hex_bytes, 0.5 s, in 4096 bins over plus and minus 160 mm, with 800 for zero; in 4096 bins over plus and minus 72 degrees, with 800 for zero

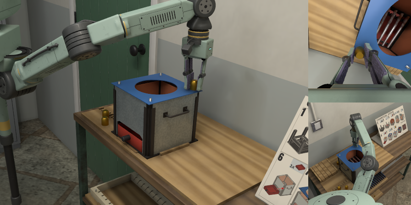R 143 382 1072, 0 100 0, -84 1 54, 25. Base. Camera 600, 1 39 92, 100 -4 0

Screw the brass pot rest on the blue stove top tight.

7F78008027FE7FC9FCAB7800800800
